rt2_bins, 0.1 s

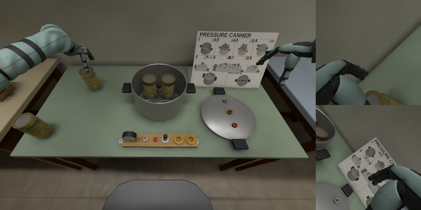R 477 -361 312, 0 0 -100, 99 17 0, 81, tips 13 -10 103, 18 89 104, 3 90 105. L 698 346 179, 0 0 -100, -100 -7 1, 81, tips 13 10 103, 18 -89 104, 4 -90 105. Base. Head 0 45. Camera 162 0 577, 57 0 -82, 0 -100 0

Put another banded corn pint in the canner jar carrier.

0 128 128 128 128 128 128 0 128 128 128 128 128 128 128 128 128 130 139 125 129 128 134 0 128 128 128 128 128 128 128 128 128 128 128 128 128 128
